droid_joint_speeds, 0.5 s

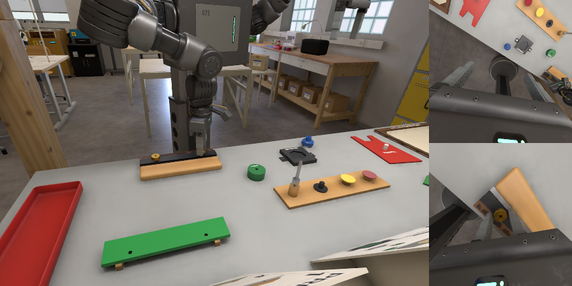R joints 92 37 -117 126 -68 -14 132, 398 -253 41, 0 0 -100, 69 -72 0, 34. L joints 131 17 -114 85 -84 39 151, 546 185 385, 0 0 -100, 0 -100 0, 110. Torso joints 795. Camera 930 -590 414, -70 52 -49, 58 81 3

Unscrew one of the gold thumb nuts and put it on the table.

[0.00, 0.00, 0.00, 0.00, 0.00, 0.00, -0.01, 1.00, 0.00, 0.00, 0.00, 0.00, 0.00, 0.00, 0.00, 0.00, 0.000]
